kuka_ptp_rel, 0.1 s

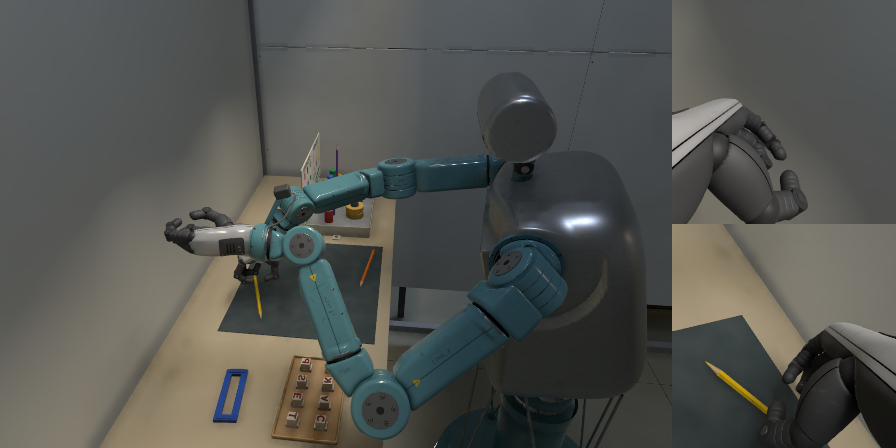R joints 97 -5 -82 47 62 -56 26, 692 78 51, 0 -1 -100, 87 50 0, 13, tips 17 25 106, 18 63 107, 6 44 74. L joints 60 34 -15 114 0 -65 128, 695 310 359, 90 -42 7, -43 -90 2, 7, tips 18 -31 106, 18 -63 108, 6 -44 74. Torso joints 158. Base. Camera 213 941 776, 27 -82 -50, -95 -30 -1

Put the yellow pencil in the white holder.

R: PTP_REL {A1 0.05, A2 0.05, A3 -0.13, A4 0.14, A5 0.03, A6 0.00, A7 0.14}
R: GRIP(9.0)
L: PTP_REL {A1 -0.05, A2 0.04, A3 0.05, A4 0.08, A5 0.03, A6 -0.02, A7 0.01}
L: GRIP(7.3)
